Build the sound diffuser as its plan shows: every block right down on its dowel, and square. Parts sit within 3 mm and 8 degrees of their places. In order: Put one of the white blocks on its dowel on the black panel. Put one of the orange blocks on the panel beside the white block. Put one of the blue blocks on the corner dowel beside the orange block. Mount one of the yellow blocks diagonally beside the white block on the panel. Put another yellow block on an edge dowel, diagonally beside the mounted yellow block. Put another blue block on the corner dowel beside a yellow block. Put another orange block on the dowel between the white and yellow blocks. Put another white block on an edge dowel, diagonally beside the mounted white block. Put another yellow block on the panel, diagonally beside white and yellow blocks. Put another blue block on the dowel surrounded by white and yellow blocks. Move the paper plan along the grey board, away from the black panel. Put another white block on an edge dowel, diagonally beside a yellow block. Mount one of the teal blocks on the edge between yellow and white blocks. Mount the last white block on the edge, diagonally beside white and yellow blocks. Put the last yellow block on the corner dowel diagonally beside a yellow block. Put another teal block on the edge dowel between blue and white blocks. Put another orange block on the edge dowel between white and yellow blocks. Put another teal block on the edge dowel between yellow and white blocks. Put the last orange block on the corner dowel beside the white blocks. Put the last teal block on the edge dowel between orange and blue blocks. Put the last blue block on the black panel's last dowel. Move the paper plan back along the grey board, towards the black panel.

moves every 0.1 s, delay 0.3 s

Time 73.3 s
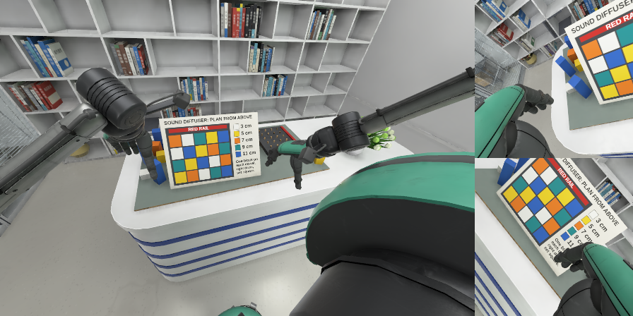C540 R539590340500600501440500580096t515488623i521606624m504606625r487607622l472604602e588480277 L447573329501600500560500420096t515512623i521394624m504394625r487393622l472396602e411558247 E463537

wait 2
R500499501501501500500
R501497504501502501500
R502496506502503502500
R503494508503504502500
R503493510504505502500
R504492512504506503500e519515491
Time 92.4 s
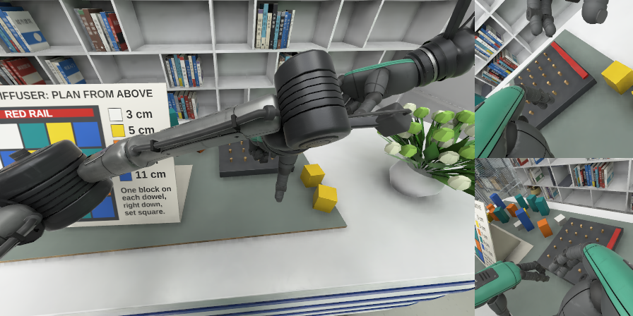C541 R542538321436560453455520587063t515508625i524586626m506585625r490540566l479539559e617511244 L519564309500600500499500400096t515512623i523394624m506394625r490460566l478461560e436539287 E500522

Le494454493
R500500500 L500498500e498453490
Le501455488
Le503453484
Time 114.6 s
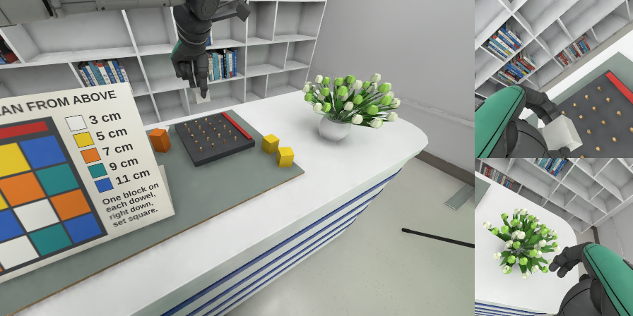C541 R615494332500600500481500598063t515508625i524586626m506585625r490540566l479539559e609492241 L474544369500600500548500412035t515478624i524429625m506429625r490457556l478458551e433503280 E500522

Lt502483496
hold
hold
hold
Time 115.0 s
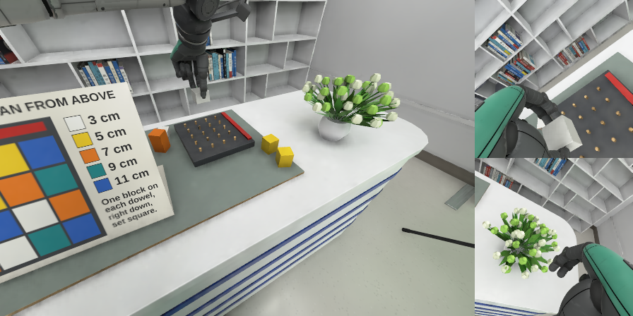C541 R615495332500600499481501598063t515508625i524586626m506585625r490540566l479539559e609492241 L474544369500600500548500412035t515478624i524429625m507428625r490457556l478458551e433502280 E500522

L501506500
L501513500t502481495m499509497
L502525499
L502533499
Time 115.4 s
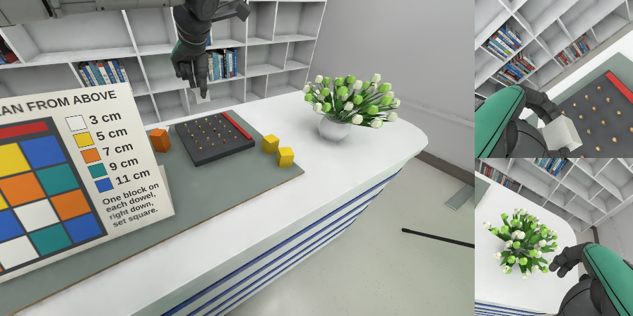C541 R615495332500600499481501598063t515508625i524586626m506585625r490540566l479539559e609492241 L475545369500600500548500412035t515478624i524428625m507428625r490457556l478458551e432503280 E500522

L503542499t502481495i499510498m500510497
L503544500t502480495e498514505
L502541500e500513505
L501533500e501510504
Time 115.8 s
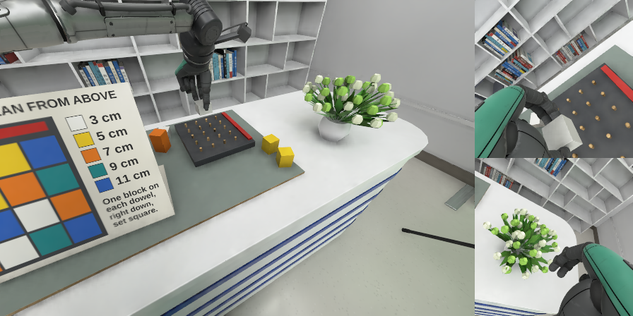C541 R615495332500600499481501598063t515508625i524586626m506585625r490540566l479539559e609492241 L476560369500600500548500412035t516478624i524428625m506428625r490457556l478458551e431507281 E500522

L500526499
L500517499
L500509499
hold
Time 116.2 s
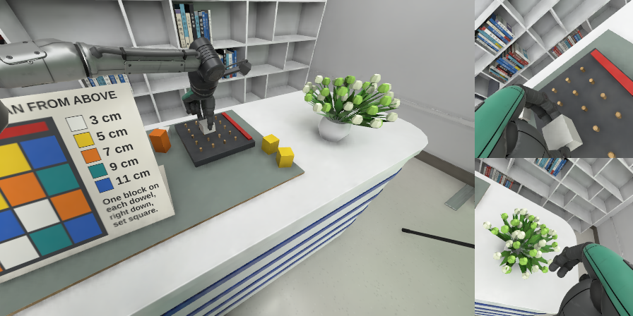C541 R615495332500600499481501598063t515508625i524586626m506585625r490540566l479539559e609492241 L476572369500600500548500412035t516478624i524428625m507428625r490457556l478458551e431512283 E500522

hold
hold
hold
hold
hold
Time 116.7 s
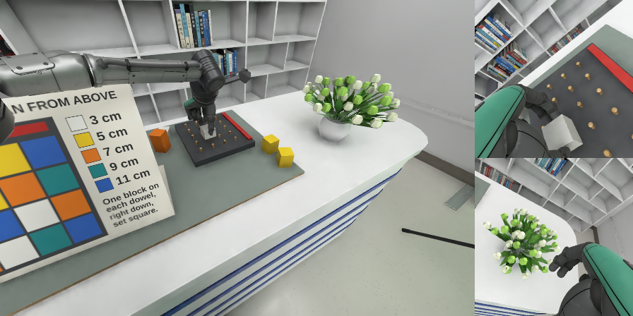C541 R615495332500600499481501598063t515508625i524586626m506585625r490540566l479539559e609492241 L476574369500600500548500412035t516478624i524428625m507428625r490457556l478458551e430513283 E500522

L499498500
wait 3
L500503500500501501500
L499506500500502502500
L499510500500502502500
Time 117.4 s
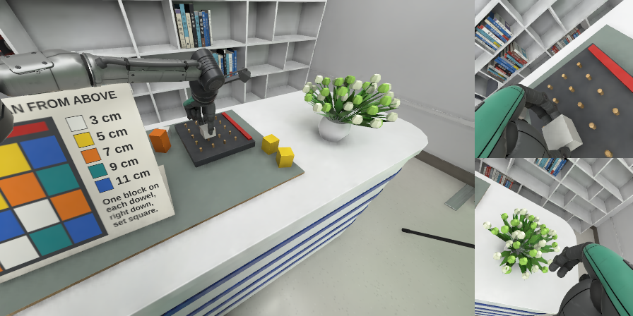C541 R615495332500600499481501598063t515508625i524586626m506585625r490540566l479539559e609492241 L476574369500600500548500412035t516478624i524428625m507428625r490457556l478458551e430513283 E500522

L499511500
L500512500
L500511500
L500507500
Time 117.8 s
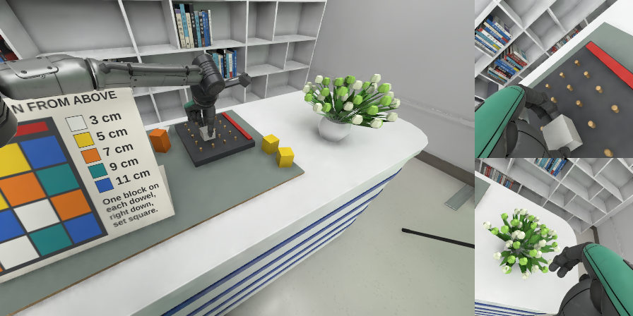C541 R615495332500600499481501598063t515508625i524586626m506585625r490540566l479539559e609492241 L476577369498600500546501411035t516478624i524428625m507428625r490457556l478458551e430515284 E500522

hold
hold
L500500499t500490498i499505499m500505498
L500499500t500501500i500501500m500501500
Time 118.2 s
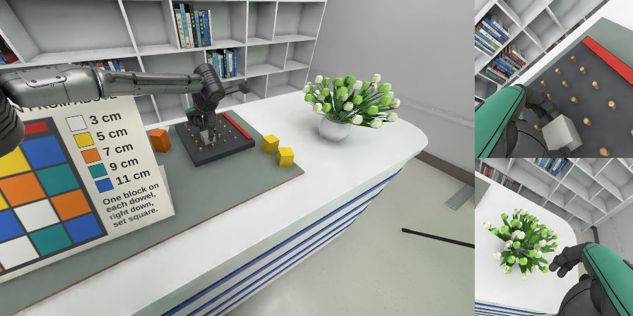C541 R615495332500600499481501598063t515508625i524586626m506585625r490540566l479539559e609492241 L476580369498600500546501411035t516478624i524428625m507428625r490457556l478458551e431516284 E500522

Li500499500m500499500
Lt500501500i500498500m500498500
L500499499t500501500i500497500m500498500
L500497499t500502500i500497500m500497500
L498489499500501500500t500508500i500492500m500492500r500502503l501502502
L496478498500502500500t500511500i500490500m500489500r500501503l500501503
L489465494500504500500r500502507l501502505e485481491
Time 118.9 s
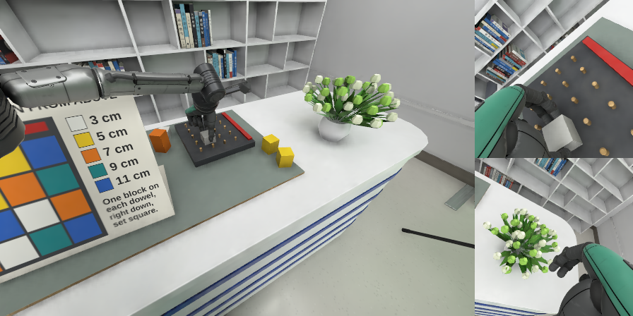C541 R615495332500600499481501598063t515508625i524586626m506585625r490540566l479539559e609492241 L476580369498600500546501411041t516481624i524425625m507425625r490457556l478458551e430516284 E500522

L482455490500507500500l500501504e475476486
L473451487501509499500r500500504e464477480
L467453487501511499500r500500502l500500502e461482478
L461457489501513499500r500500502
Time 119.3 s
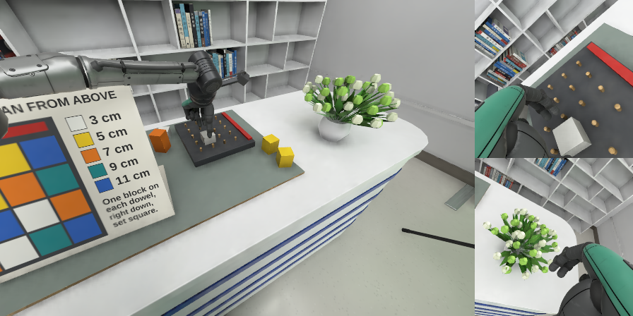C541 R615495332500600499481501598063t515508625i524586626m506585625r490540566l479539559e609492241 L473570368498600500543501410060t516491624i524415625m507415625r490459561l479460555e424509281 E500522

L457462489500515500500l500500502
L452469486500515500500
L449477482501515500500r500501501
L448486477501514499500l501500501e455509463
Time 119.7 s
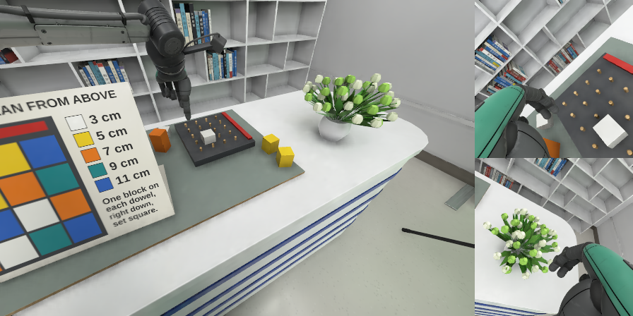C541 R615494332500600499481501598063t515508625i524586626m506585625r490540566l479539559e609492241 L459552363499600502527503404062t516492624i524415625m507415625r490459565l478460558e408504271 E500522

L448491474501513499500
L448495472500513499500
L448499471500513500500
L449500470500513500500
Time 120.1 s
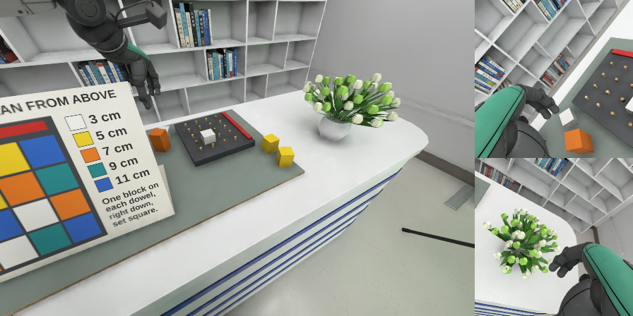C541 R615495332500600499481501598063t515508625i524586626m506585625r490540566l479539559e609492241 L439543356500600504507504400062t516492624i524415625m507415625r490460566l479461559e390508257 E500522

L449500471500513499500
L448500472500513499500
L447502473501514500500
L447502473501515500500
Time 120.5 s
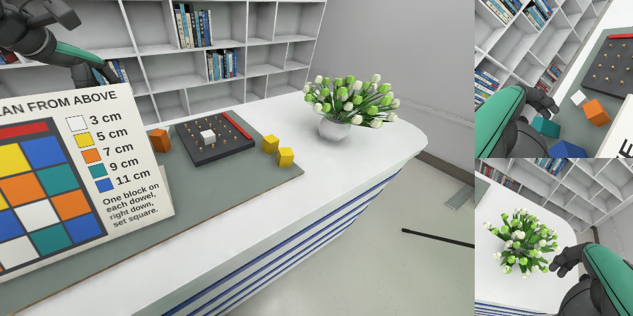C541 R615495332500600499481501598063t515508625i524586626m506585625r490540566l479539559e609492241 L418543344501600505489505401062t516492624i524415625m507415625r490460566l479461560e377518241 E500522

L446502474501515500500
L447503474501516499500
L447504474501516500500
L447506474501517500500
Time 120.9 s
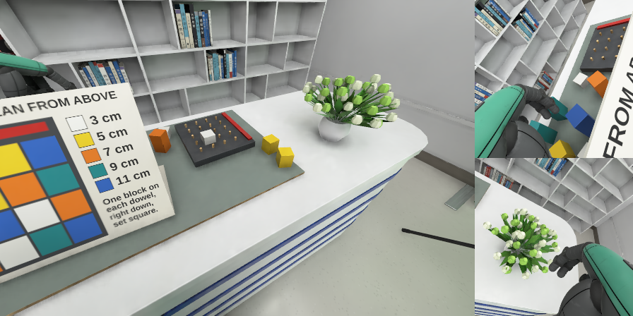C541 R615495332500600499481501598063t515508625i524586626m506585625r490540566l479539559e609492241 L397543334503600506470507405062t516492624i524415625m507415625r490460566l479461560e372526229 E500522

L447507474501517500500
L447511474500517500500
L449515476501516500500
L453525480501515500500
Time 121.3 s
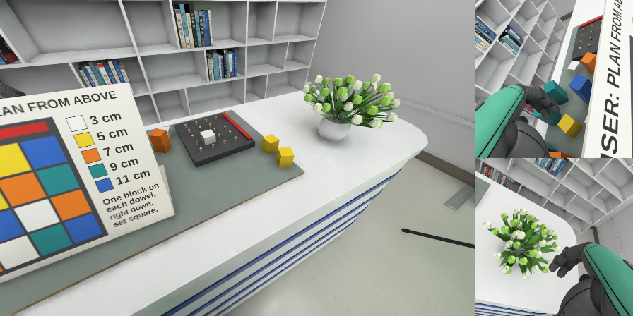C541 R615495332500600499481500598063t515508625i524586626m506585625r490540566l479539559e609492241 L372546322505600507447509416062t516492624i524415625m507415625r490460566l479461560e371529223 E500522

L459534484500513500500
L467540490500510501500
L476541494500506501500e501500512
L484535497500504501500e501500509
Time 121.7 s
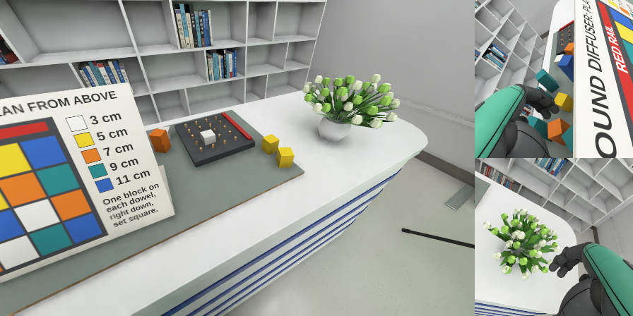C541 R615495332500600500481500598063t515508625i524586626m506585625r490540566l479539559e609492241 L355553314508599508432511427062t516492624i524415625m507415625r490460566l479461560e372529226 E500522

L490525498e500500507
L495514499e500501503
hold
hold
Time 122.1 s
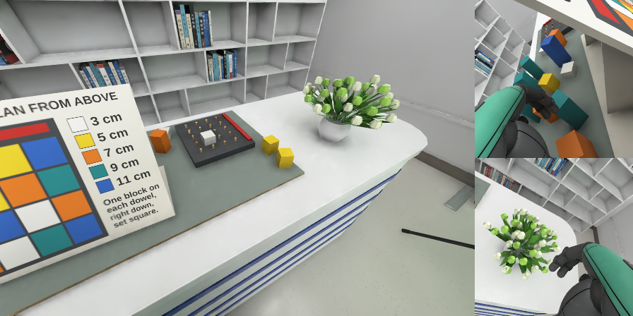C541 R615495333500600500481500598063t515508625i524586626m506585625r490540566l479539559e609492241 L346569312508599507426510434062t516492624i524415625m507415625r490460566l479461560e373530231 E500522

hold
hold
L499506501500501500500t499494500i500506500m499506500
L498512502t499488500i500511500m499511500
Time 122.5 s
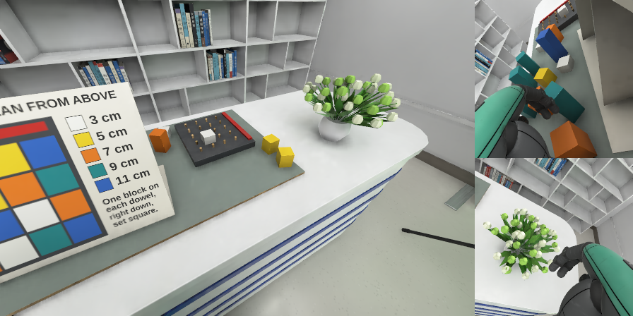C541 R615495332500600499481500598063t515508625i524586626m506585625r490540566l479539559e609492241 L345570312507599507426510434062t516492624i524415625m507415625r490460566l479461560e373529230 E500522

L499515502t500488500i500512500m500512500
L499513501t500489500i500507500m500507500
L500507500t501491499i499505500m500505499r500500499l500500499
Lt502477494i498512497m500511496r500500497l500500497
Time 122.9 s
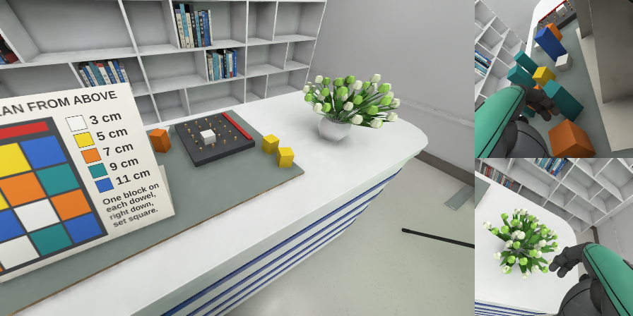C541 R615495332500600499481501598063t515508625i524586626m506585625r490540566l479539559e609492241 L345574312508599507425510434047t515484624i524423625m506422625r490460566l479461560e373530232 E500522

Lt504464486i498520494m499519492
L500498500t504464486i498521494m499519493r500500497l501500497
L501489501500499500500i498521494m499520493r500500497l501499498
L501476502500498500500t503467488i498520495m500518494r500500497l501499498
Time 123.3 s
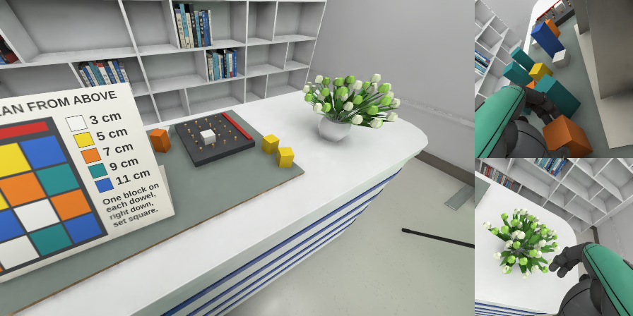C541 R615495332500600499481501598063t515508625i524586626m506585625r490540566l479539559e609492241 L345576313508599507425510434034t515477624i524428625m506428625r490460564l479460557e373530232 E500522

L503460504501496500500t502471490i498516496m500515495r500500497l500500498
L505450506500493500500t501476493i499513497m500512497r500500497l500500498
L512446509500491499500t501482495i499510498m499509498l500500498
L521449513500490499500t501486497i499508499m499507499r500499498l500499498
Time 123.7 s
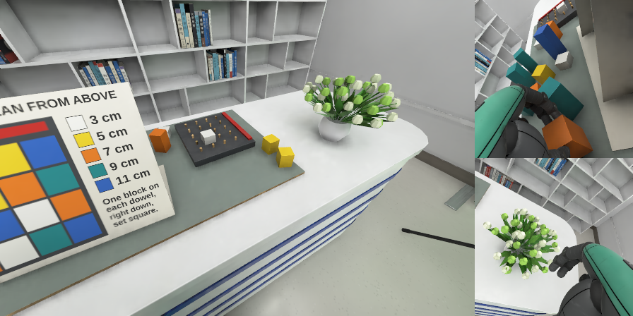C541 R615495332500600499481501598063t515508625i524586626m506585625r490540566l479539559e609492241 L345570313507599507427510433034t515478624i524429625m507429625r490460561l479460555e373529231 E500522

L533457517500490500500t501489498i499506499m499506499l500499498
L542466521500489500500t501490498m500505499r500499498
L548475523500488500500r499499499l500499499
L551481524500488500500t501486497m500506498
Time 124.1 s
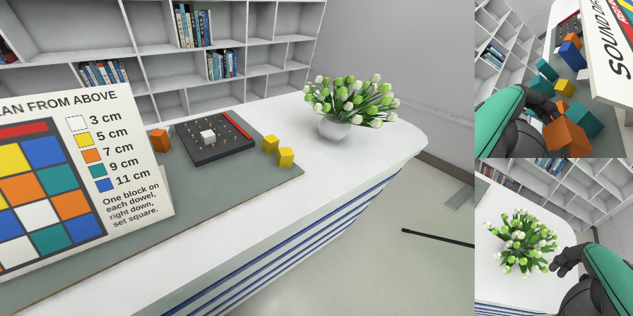C541 R615495332500600499481501598063t515508625i524586626m506585625r490540566l479539559e609492241 L353548318507599508437510423035t515479624i524429625m506428625r491460558l479459552e373526230 E500522

L553487525500487500500t501483496i499508498m500508497r499498499e501496499
L554492525500487499500t501481496i499509498m500509497e502494502
L554496525500486499500t501480495i499510498e503493506
L554501525500486500500t501479495e504492511
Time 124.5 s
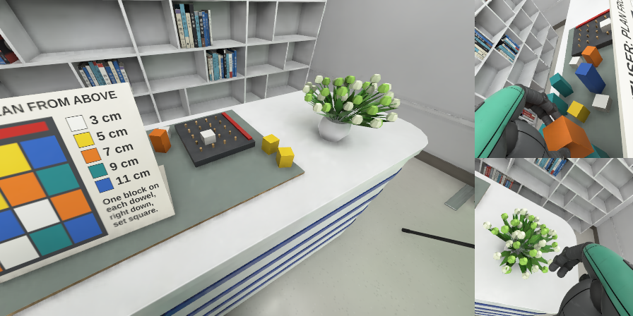C541 R615495332500600499481501598063t515508625i524586626m506585625r490540566l479539559e609492241 L370540327505600509449510415035t515479624i524429625m506429625r490459557l478458551e372526228 E500522

L554502526501486500500e505490513
L554501526501486500500e508485519
L554501524500485499500
L554501524500485500500
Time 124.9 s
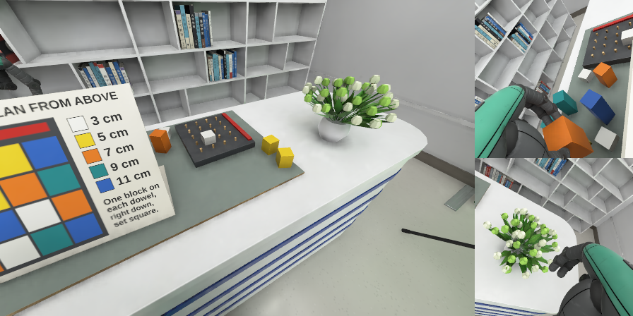C541 R615495332500600499481501598063t515508625i524586626m506585625r490540566l479539559e609492241 L395539338503600510469510406035t515479624i524429625m507429625r490457556l478458551e374522232 E500522

L555502524500485500500
L555502524501485500500t502480495i499509498
L555502522501485500500e527476534
L556502520501485500500e532475534
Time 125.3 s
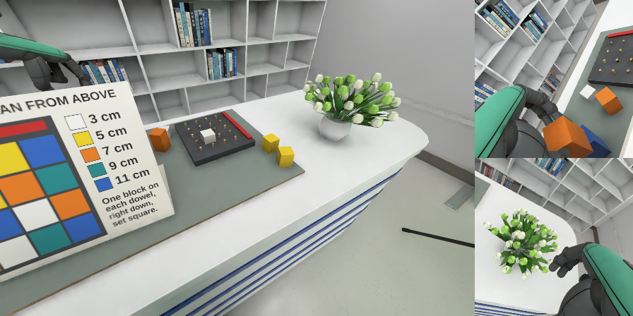C541 R615494332500600500481500598063t515508625i524586626m506585625r490540566l479539559e609492241 L414540347501600510486510401035t515479624i524429625m507429625r490457556l478458551e379514243 E500522

L557501517500484500500e537476534
L558503514500484500500e541480534
L558505512501484500500e545481532
L558508508501484500500
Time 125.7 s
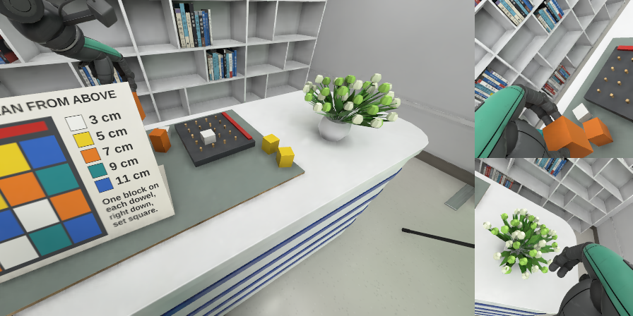C541 R615494332500600500481500598063t515508625i524586626m506585625r490540566l479539559e609492241 L437541356499599510506510401035t515479624i524429625m507429625r490457556l478458551e392505257 E500522

L556514504500485500500
L554521502500485500500
L547527501501487500500e544502522
L539529499501489500500e538504517
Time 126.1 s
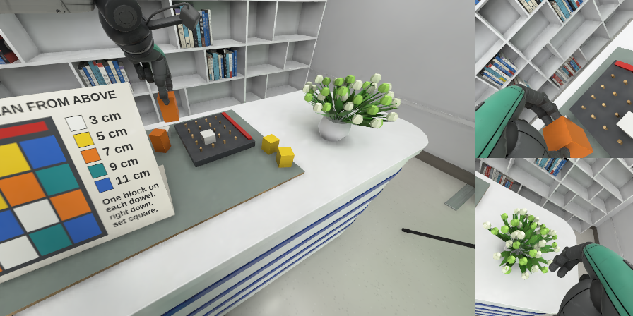C541 R615495332500600499481501598063t515508625i524586626m506585625r490540566l479539559e609492241 L463545360496599510531510405035t515479624i524429625m507429625r490457556l478458551e411499270 E500522

L527526498501492500500e528505512
L518521497500495500500
L509512499
L503504499500499499500
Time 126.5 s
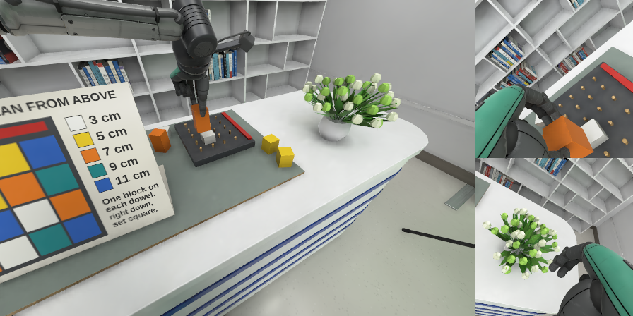C541 R615495332500600499481501598063t515508625i524586626m506585625r490540566l479539559e609492241 L478555360495599510544511411035t515479624i524429625m507429625r490457556l478458551e426501277 E500522

hold
hold
hold
L500501501498500500500
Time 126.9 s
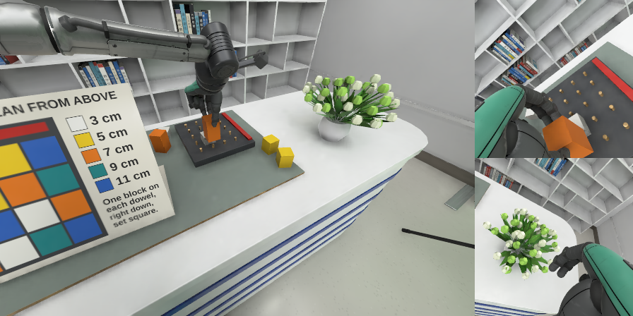C541 R615495332500600499481501598063t515508625i524586626m506585625r490540566l479539559e609492241 L481560359495599509547511413035t515479624i524429625m507429625r490457556l478458551e428502279 E500522

L499505502497499499500
L499510502
L499515502
L500517501
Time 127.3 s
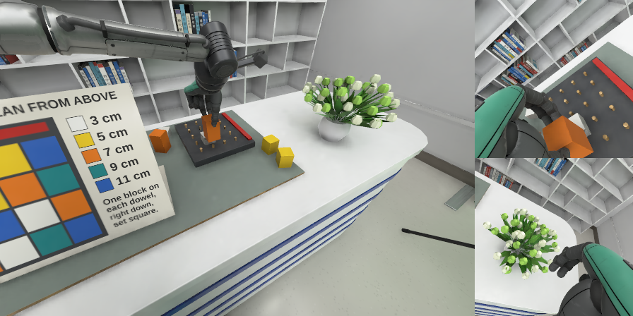C541 R615495332500600499481501598063t515508625i524586626m506585625r490540566l479539559e609492241 L481560360495600508548509413035t515479624i524429625m507429625r490457556l478458551e429503279 E500522

L500516500
L500513499500500500500
L499511499
L500506499
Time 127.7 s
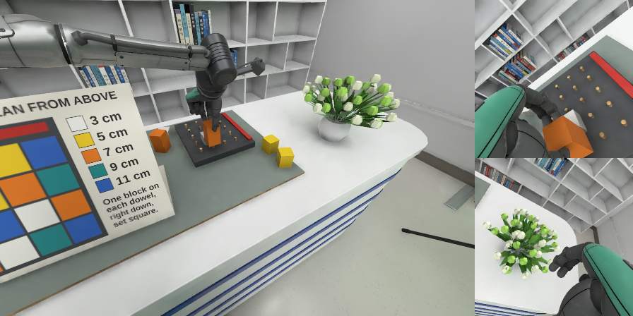C541 R615495332500600499481501598063t515508625i524586626m506585625r490540566l479539559e609492241 L481566360496600507548508413035t515479624i524429625m507429625r490457556l478458551e429506281 E500522

L500502500
hold
hold
hold
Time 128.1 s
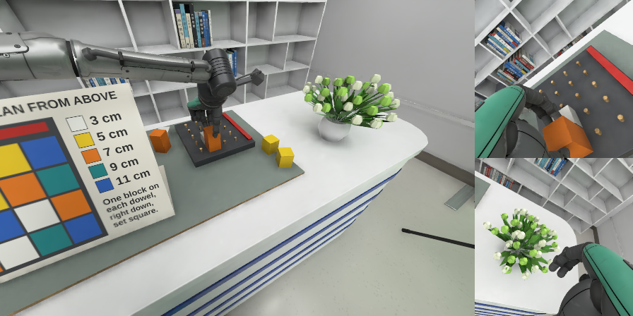C541 R615495332500600499481501598063t515508625i524586626m506585625r490540566l479539559e609492241 L481570360496600507548508413035t515479624i524429625m507429625r490457556l478458551e429507281 E500522

Lt501490498i500505499m499504499
L500498499t500501500i500501500m500501500
Li500499500m500499500
Lt500501500i500498500m500498500
Lt500501500i500497500m500498500
L500497500t500502500i500497500m500497500
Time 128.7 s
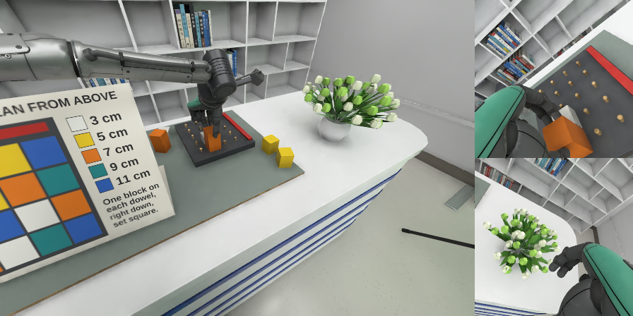C541 R615495332500600499481501598063t515508625i524586626m506585625r490540566l479539559e609492241 L481570360496600507548508413037t515481624i524428625m506428625r490457556l478458551e429507281 E500522

L499488500t500508500i500492500m500492500r500500503l500502502e501494498
L497477499500501500500t500510500i500489500m500489500r500501504l500501503e497488494
L493462498500502500500r500502507l501502505e492483490
L488451497499503500500l501501503e488482488
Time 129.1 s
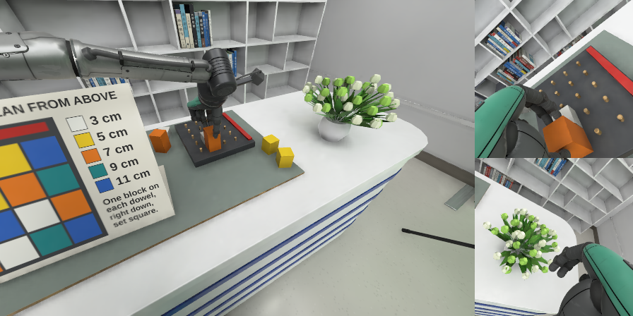C541 R615495332500600499481501598063t515508625i524586626m506585625r490540566l479539559e609492241 L481569360496600507548508413042t515482624i524425625m506425625r490457556l478458551e429506281 E500522

L483445497499505500500r500499503l500500502e484482486
L478445497499506500500r500500502l500500502e481483484
L472448496500507500500r500500502e477486483
L466451496500507500500r500501502e475488482
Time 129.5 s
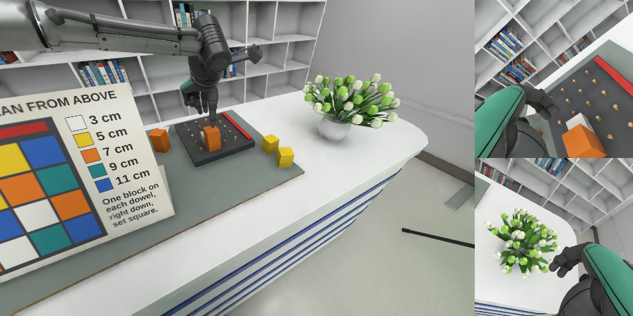C541 R615495332500600499481501598063t515508625i524586626m506585625r490540566l479539559e609492241 L478553360496600506546507411061t514491624i524415625m506415625r490459563l479460556e425499276 E500522

L460457495499508500500l500500502
L455462494499508500500
L450471491499509500500r500500501
L446480487499509500500l501501501e462505475
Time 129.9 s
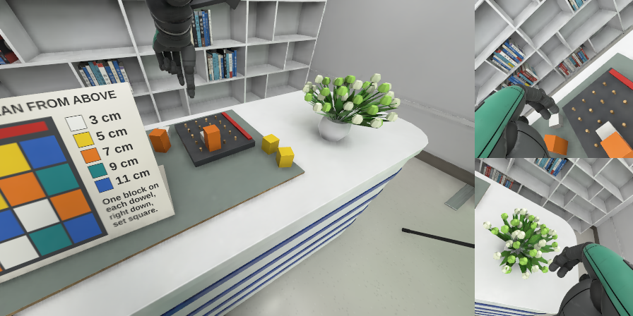C541 R615495332500600499481501598063t515508625i524586626m506585625r490540566l479539559e609492241 L464531358497600506535507407062t514492624i524415625m506415625r490460565l478460558e415494269 E500522

L444489483499509500500e460509472
L445496480499509500500
L446502479499509500500e461524474
L445506478499508500500e463529473
